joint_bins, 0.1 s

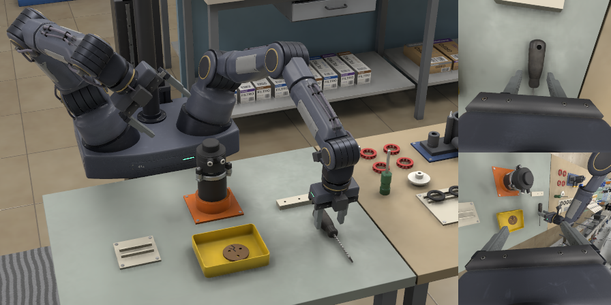R joints 6 33 32 60 5 86 17, 524 -63 363, -5 67 -74, -6 74 67, 110. L joints 6 61 -7 47 -16 79 -3, 610 309 35, -17 0 -98, -2 100 1, 52. Torso joints 531. Base. Camera 1968 -352 1146, -82 24 -52, 30 95 -2

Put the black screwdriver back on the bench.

128 128 128 128 128 128 128 255 125 120 128 133 128 132 129 212 128 128 128 128
